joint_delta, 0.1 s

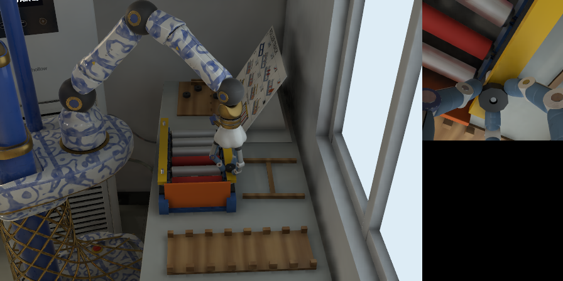R joints 29 35 -31 93 21 57 -39, 374 -390 116, 1 -1 -100, 89 -46 2, 29, tips 0 -22 147, 19 11 147, -20 12 147. Torso joints 493. Base. Camera -302 -1437 1071, 41 71 -57, 87 -50 0

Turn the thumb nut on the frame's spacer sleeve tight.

R493504489498508502545484t500503499i498499499m502499499 B500500500
